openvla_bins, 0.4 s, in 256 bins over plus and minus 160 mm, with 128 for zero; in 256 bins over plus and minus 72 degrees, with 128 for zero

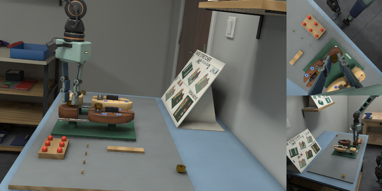R -236 4 1084, -11 96 25, -89 -21 40, 24. Base. Camera 1229, 10 -96 -25

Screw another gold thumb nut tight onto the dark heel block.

128 128 128 127 137 130 23 128 128 128
